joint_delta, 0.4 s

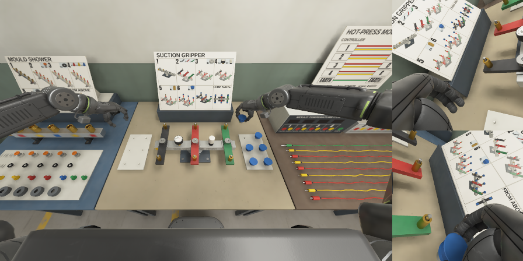R joints 104 54 -124 95 105 -30 -13, 562 -224 183, 0 0 -100, 71 71 0, 24, tips 13 21 104, 20 58 105, 5 57 105, -9 34 48, -18 35 43. L joints 103 77 -112 103 102 -44 -20, 507 330 221, 0 0 -100, -77 64 0, 40, tips 13 -13 105, 20 -66 106, 5 -66 106, -8 -33 56, -18 -33 50. Torso joints 801. Base. Head 0 52. Camera 128 0 644, 61 0 -79, 0 -100 0

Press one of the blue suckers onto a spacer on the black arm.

R526354490531348523789485t501513497i499493498m500493498r500500500l500500500 L501501501501500499500501t500501500i500500500m500500500r500500499l501500499 B500500500 E501499
